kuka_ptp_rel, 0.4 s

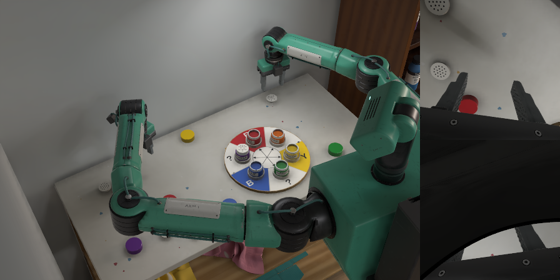R joints 90 4 -96 36 -86 86 -148, 800 -73 79, 0 0 -100, 0 -100 0, 63. L joints 96 64 -96 85 93 -89 51, 618 491 118, 0 -1 -100, 50 -86 1, 63. Torso joints 574. Base. Camera -598 686 1465, 65 -23 -73, -38 -92 -4

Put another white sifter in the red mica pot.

R: PTP_REL {A1 0.10, A2 0.00, A3 0.03, A4 -0.03, A5 0.04, A6 0.11, A7 -0.03}
L: PTP_REL {A1 -0.51, A2 -0.03, A3 -2.56, A4 -13.94, A5 0.93, A6 2.20, A7 -14.04}
SET_torso({t1 -1.5})
